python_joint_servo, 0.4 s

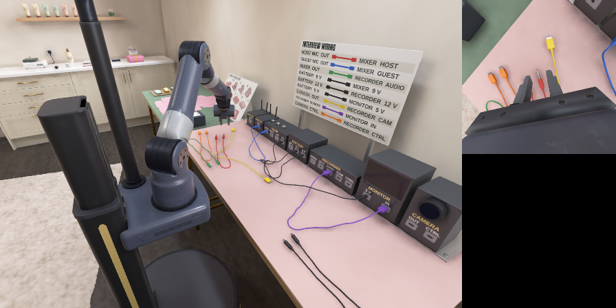R joints -45 49 73 12 34 -25, 478 456 910, 21 38 -90, 87 -49 0, 32. Torso joints 495. Base. Camera -42 -670 1429, 38 77 -51, 89 -45 -1
arm.servo_j([-0.784, 0.847, 1.273, 0.216, 0.601, -0.430])
arm.gripper.move(0.032)
torso.move(0.495)
base.move(0.000, 0.000, 0.000)

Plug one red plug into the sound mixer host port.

arm.servo_j([-0.783, 0.831, 1.402, 0.274, 0.502, -0.500])
